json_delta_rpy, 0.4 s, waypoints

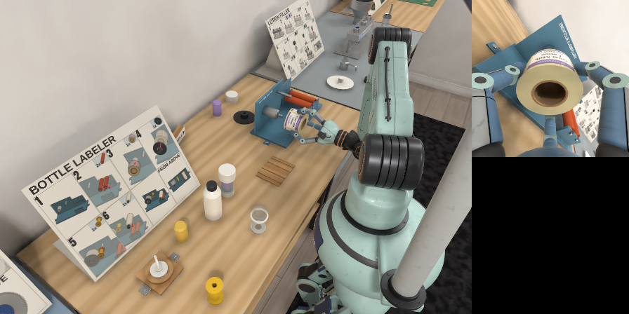R 207 -408 82, 94 -33 1, -29 -81 50, 77, tips 0 -46 146, 39 22 146, -42 23 146. Base. Camera 199 614 844, 17 -71 -69, -97 -24 1

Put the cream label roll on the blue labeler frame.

{"arm": {"position": {"x": 50.4, "y": -7.5, "z": 4.4}, "rotation": {"roll": -0.1, "pitch": 0.5, "yaw": -0.8}, "grip": 0.44, "thumb": {"thumb_x": 0.0, "thumb_y": 28.0, "thumb_z": -7.7}, "index": {"index_x": -31.9, "index_y": -22.7, "index_z": -13.0}, "middle": {"middle_x": 32.2, "middle_y": -20.6, "middle_z": -11.0}}, "base": {"forward": -0.1, "left": 0.0, "turn_left": 0.0}}
